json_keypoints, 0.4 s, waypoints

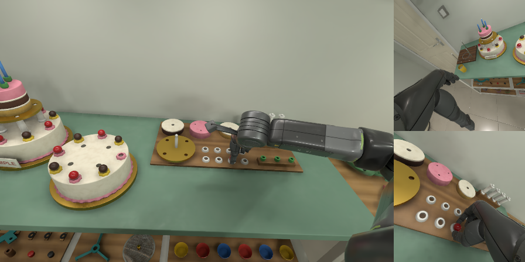R 436 -450 29, 0 0 -100, 70 -71 0, 7, tips 15 31 125, 15 64 126, 6 43 74, -10 40 66, -21 39 59. L 461 372 356, 0 0 -100, -100 0 0, 96, tips 15 12 123, 21 -106 124, 4 -106 125, -13 -107 122, -28 -104 102. Base. Head -35 30. Camera 139 -52 476, 64 -50 -59, -57 -82 8
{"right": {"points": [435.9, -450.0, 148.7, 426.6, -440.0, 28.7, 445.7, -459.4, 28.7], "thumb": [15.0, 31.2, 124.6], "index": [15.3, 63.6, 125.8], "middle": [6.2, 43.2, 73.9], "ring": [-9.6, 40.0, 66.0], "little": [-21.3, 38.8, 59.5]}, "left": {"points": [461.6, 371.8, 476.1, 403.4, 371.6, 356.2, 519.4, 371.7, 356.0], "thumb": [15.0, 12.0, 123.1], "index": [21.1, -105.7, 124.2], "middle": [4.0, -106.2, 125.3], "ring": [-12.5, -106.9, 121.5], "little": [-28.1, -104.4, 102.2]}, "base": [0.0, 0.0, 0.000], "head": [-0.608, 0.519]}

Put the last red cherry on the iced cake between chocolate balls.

{"right": {"points": [435.9, -449.8, 168.5, 428.9, -442.4, 48.5, 443.1, -456.5, 48.5], "thumb": [16.1, 39.2, 122.1], "index": [16.3, 55.2, 123.2], "middle": [6.3, 43.4, 68.8], "ring": [-9.6, 39.9, 60.7], "little": [-20.2, 39.9, 54.2]}, "left": {"points": [461.4, 371.5, 476.2, 403.3, 371.4, 356.3, 519.3, 371.5, 356.2]}, "base": [-0.2, -0.1, 0.000]}
